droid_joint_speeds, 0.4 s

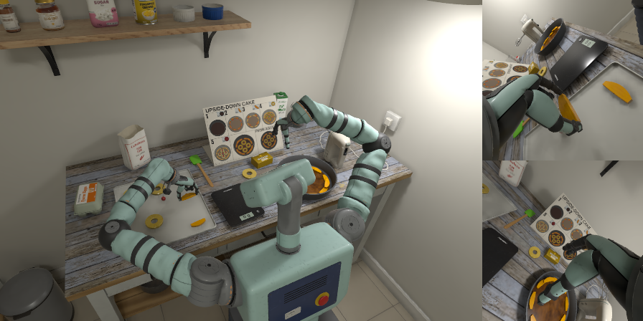R joints 138 81 -76 108 -118 113 -159, 470 -198 342, 0 0 -100, 100 0 0, 81, tips 13 -10 103, 18 89 104, 3 90 105. L joints 91 67 -65 90 142 -79 -23, 554 162 98, 0 0 -100, -10 100 0, 39, tips 13 -5 105, 13 -75 105, 6 -38 53. Torso joints 164. Base. Camera -292 339 964, 70 -34 -62, -41 -91 4

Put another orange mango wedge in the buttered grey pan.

[-0.03, 0.04, 0.00, -0.01, 0.01, -0.04, -0.03, 0.00, 0.000, 0.000, 0.000, 0.000, 0.000, 0.000, 0.000, 0.000, 0.000, 0.03, -0.05, -0.02, -0.03, -0.02, -0.01, 0.03, 0.70, 0.000, 0.000, 0.000, 0.000, 0.000, 0.000, 0.000, 0.000, 0.000, 0.000, 0.023, -0.047, -0.099]
